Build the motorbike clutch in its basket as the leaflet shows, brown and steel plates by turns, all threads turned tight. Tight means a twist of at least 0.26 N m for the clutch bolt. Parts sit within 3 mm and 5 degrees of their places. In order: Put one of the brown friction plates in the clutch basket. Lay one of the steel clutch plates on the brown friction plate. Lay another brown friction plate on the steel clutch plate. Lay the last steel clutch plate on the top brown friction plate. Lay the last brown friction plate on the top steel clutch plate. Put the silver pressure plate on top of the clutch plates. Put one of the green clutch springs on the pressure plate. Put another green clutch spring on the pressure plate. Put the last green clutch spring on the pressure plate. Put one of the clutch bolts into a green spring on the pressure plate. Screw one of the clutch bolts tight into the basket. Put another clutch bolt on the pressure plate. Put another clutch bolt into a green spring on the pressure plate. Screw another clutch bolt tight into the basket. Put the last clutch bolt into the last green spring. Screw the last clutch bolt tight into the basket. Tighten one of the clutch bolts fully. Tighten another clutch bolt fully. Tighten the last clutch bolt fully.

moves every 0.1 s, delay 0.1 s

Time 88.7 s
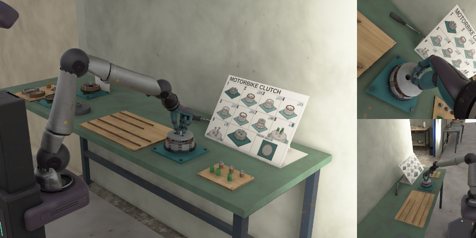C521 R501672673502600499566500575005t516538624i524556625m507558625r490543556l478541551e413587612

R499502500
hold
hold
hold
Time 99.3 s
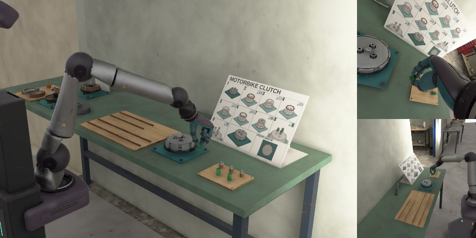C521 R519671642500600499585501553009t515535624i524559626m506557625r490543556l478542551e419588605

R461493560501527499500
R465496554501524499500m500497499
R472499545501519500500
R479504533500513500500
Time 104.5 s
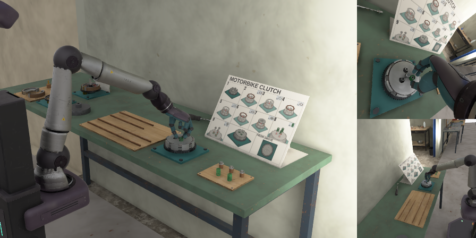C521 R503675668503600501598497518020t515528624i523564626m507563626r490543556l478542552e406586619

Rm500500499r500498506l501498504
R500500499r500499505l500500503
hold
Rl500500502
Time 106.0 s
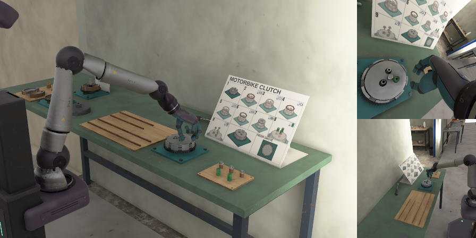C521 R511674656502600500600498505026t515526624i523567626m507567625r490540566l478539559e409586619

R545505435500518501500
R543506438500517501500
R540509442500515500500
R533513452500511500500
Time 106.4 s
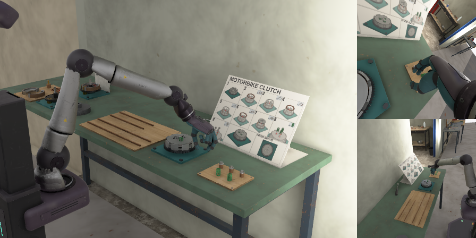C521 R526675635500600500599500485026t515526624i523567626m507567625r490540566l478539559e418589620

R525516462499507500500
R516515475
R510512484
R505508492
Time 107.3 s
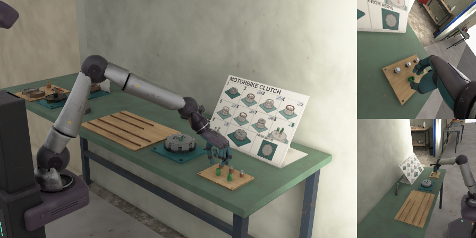C521 R537681619500600500597500475026t515526624i523567626m507567625r490540566l478539559e429594620

R501509496501501500500
R501514494
R501517495
R500516496
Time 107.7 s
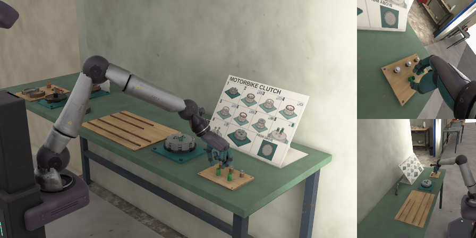C521 R538684618500600500597500474026t515526624i523567626m507567625r490540566l478539559e430594620

R500514498
hold
hold
hold
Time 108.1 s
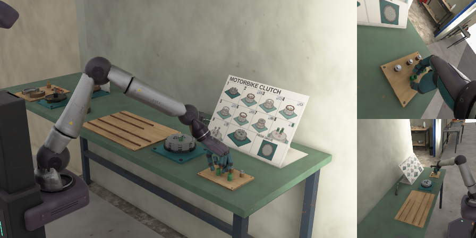C521 R538688618500600500597500474026t515526624i523567626m507567625r490540566l478539559e432596620

Rt500505500i500494500m500496500
hold
Ri500494500m500495500
Rt500504500i500494499m500495500
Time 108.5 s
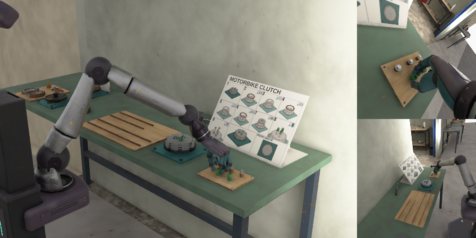C521 R538688618500600500597500474018t515530624i523562626m507564625r490540566l478539559e432596620

Rt500503500i500494500m500495500
Rt500504500i500495500m500495500
Rt500499500i500499500m500495500
Rt500504499i500499499m499499499
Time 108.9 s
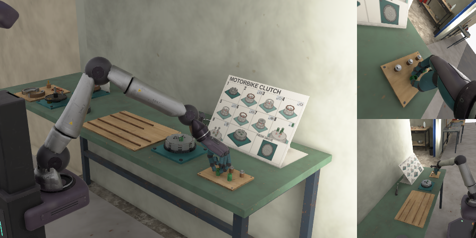C521 R538688618500600500597500474011t515532625i524557626m507559626r490540566l478539559e432596620

Rt501509497i499497498m499498498r500500497l501500498
Rt500508498i500498499m500500499
Ri500497499m500498499r500500497l501500497
Rt500505499m500497499r500500497
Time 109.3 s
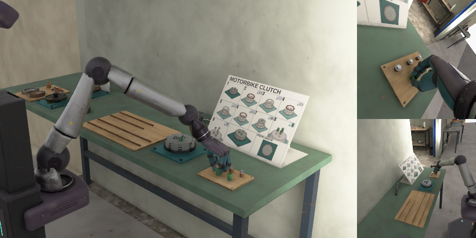C521 R538688618500600500597500474009t515534624i524557625m506559625r490540564l479539557e432596620

Rr500500497l500500498
Ri499497499r500500497l500500498
Rl500501498
Rt501506498r500501498l500501498
hold
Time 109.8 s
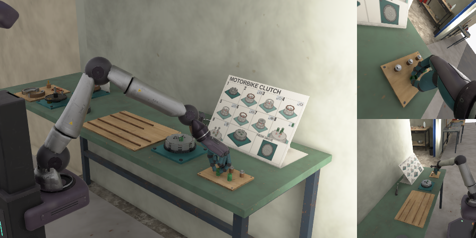C521 R538688618500600500597500474009t515534624i524556625m506559625r490540560l479540554e432596620

R499500500l500501498
R499497500r500501499
R499492500
R498486501t500507498m500496498r499501499
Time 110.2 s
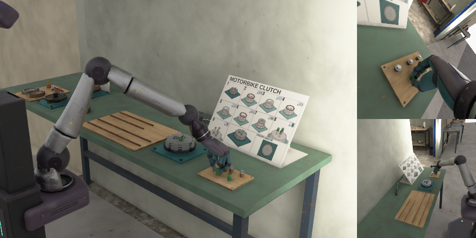C521 R538687618500600500597500474009t515534624i524556625m506559625r490541559l478541552e431596620

R497478505i499496499r499501499
R494470510
R489467519r500501499
R483469530r500501499l500500499
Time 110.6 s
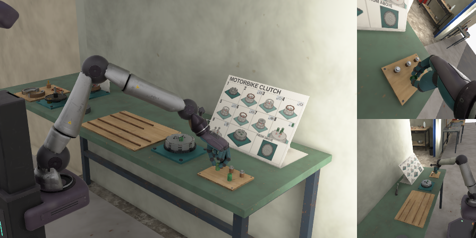C521 R537681619500600500597500474009t515534624i524556625m506559625r490542557l478541552e429594620

R476475542
R470483552500501500500
R466489559
R465492563
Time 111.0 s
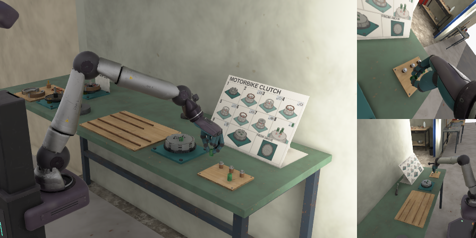C521 R530672631500600500597500474009t515534624i524556625m506559625r490543557l478541551e420591622

R464494565500501500500e479496512
R464495565
R464496565500501500500
R465496563500501500500
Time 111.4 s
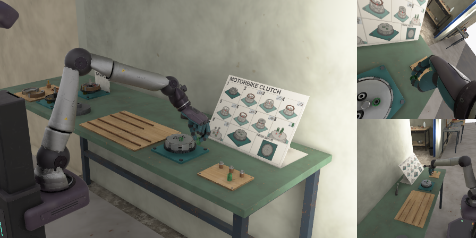C521 R519670651500600500596500473009t515534624i524556625m506559625r490543557l478541551e413589627

R468497557
R473501547500501501500
R480505534
R487508522
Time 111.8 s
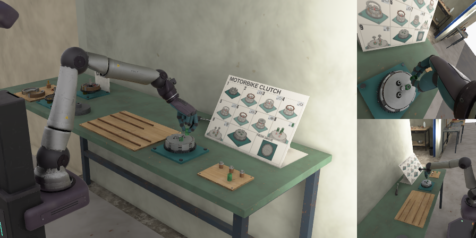C521 R508668671501600500596499472009t515534624i524556625m506559625r490543557l478541551e409590631

R493509513
R496507507
R498506503
hold
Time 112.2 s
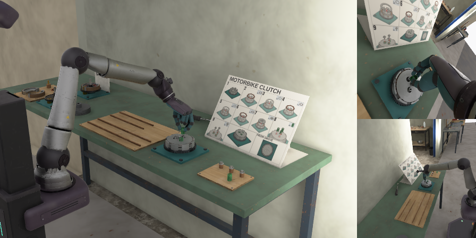C521 R505671677500600500596500471009t515534624i524556625m506559625r490543557l478541551e408590634

hold
hold
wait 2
R500502500500500498500
R501503501500500496500
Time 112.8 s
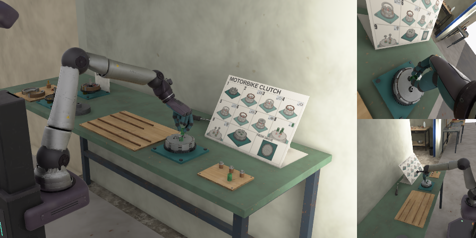C521 R505672677500600500596500471009t515534624i524556625m506559625r490543557l478541551e409591634

R501505501500500496500
R501506501
hold
R500504499500500499500
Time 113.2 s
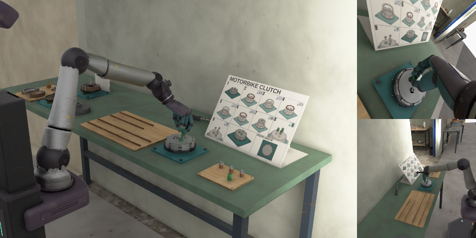C521 R505673678503600500596497471009t515534624i524556625m506559625r490543557l478541551e408591635

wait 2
R500500500
hold
R500501500
R499504499
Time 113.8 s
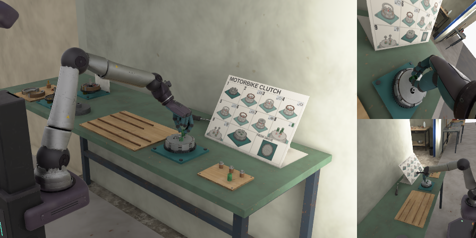C521 R505673678504600500596496471009t515534624i524556625m506559625r490543557l478541551e408591636

R499507499
R499508499
R500507499
hold
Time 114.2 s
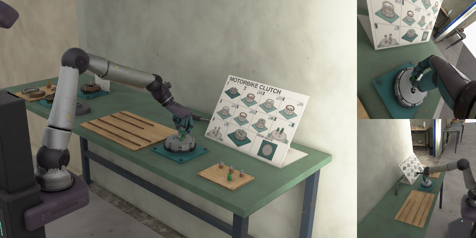C521 R505675678504600500596496471009t515534624i524556625m506559625r490543557l478541551e408591636

hold
hold
hold
R499504499
R499507499
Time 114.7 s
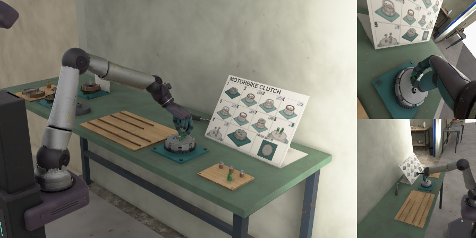C521 R505676677504600500596496471009t515534624i524556625m506559625r490543557l478541551e408591636

R499508499
R500507499t500505499m500497499r500500499
Rt500502500i500499500m500499500
Rt500499500i500501500m500501500r500500501
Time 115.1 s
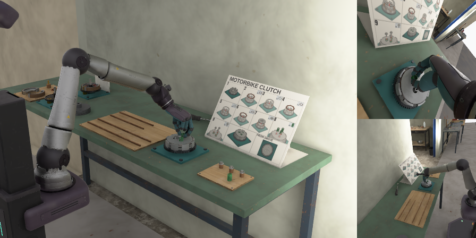C521 R505678677504600500596496471009t515533624i524556625m506559625r490543556l478541551e408592637

Rt500497500i500504500m500503500r500500501
hold
Ri500502500
R499501500m500501500
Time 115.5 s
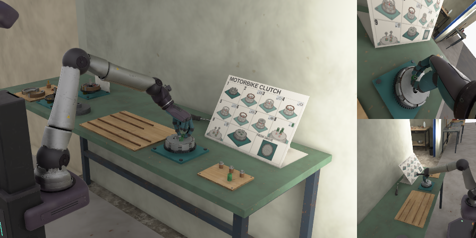C521 R505678677504600500596496471014t515531624i524560625m506561625r490543557l478541551e409592637

hold
R499500500
R500497499
R500492499t500498500
R500487499t501500500i500503500r500500502l500499501
R500484499m500501500r500498504l500499503
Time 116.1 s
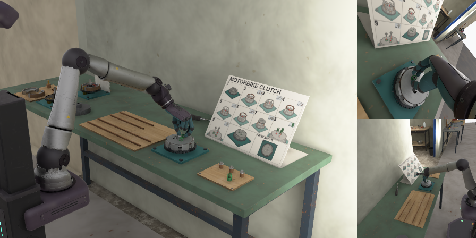C521 R505677677504600500596496472016t515530624i524560625m506562625r490543557l478541551e408591637

R500487500t500501500i500503500r500500504l501497504
Rr500498505l501499505
Rr500499504
Rr500498503
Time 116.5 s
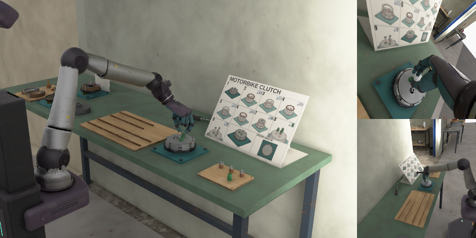C521 R505673677504600500596496471017t515531624i524563625m506563625r490541563l479539556e408591635

Rr500500502l500500502
Rr500500502
Rl500500502
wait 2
R504501492500495500500t500496500i500504500m500504500
R509502483500490500500
